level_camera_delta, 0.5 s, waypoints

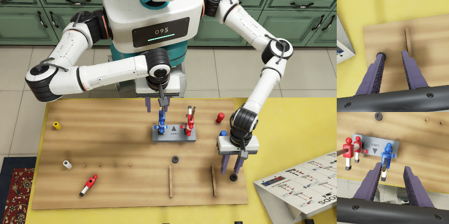R 2 851 421, 0 100 -2, -100 0 -5, 46. L 274 995 241, 1 93 -37, -100 0 -4, 38. Base. Camera 1103, 4 90 43, 100 -5 0

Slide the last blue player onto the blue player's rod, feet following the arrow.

R400540460486491499500 L501500500 B500500500
